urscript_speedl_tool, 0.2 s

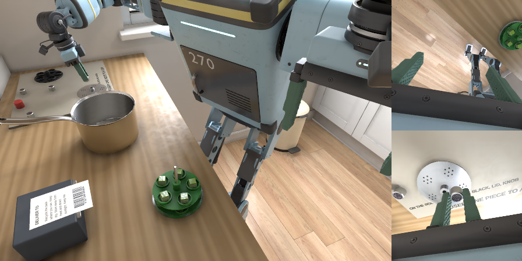R -438 440 868, 21 98 7, -33 0 94, 21. L 172 203 226, 0 100 0, -74 0 67, 110. Base. Camera 506, -1 64 77, 100 1 0

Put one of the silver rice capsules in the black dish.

speedl(in_tool([0.140, 0.198, -0.026, 0.07, 0.01, 0.31]), a=5) # right
rq_move(209) # right
speedl(in_tool([0.000, 0.000, 0.000, 0.00, 0.00, 0.00]), a=5) # left
rq_move(0) # left
set_base([0.000, 0.000, 0.00])
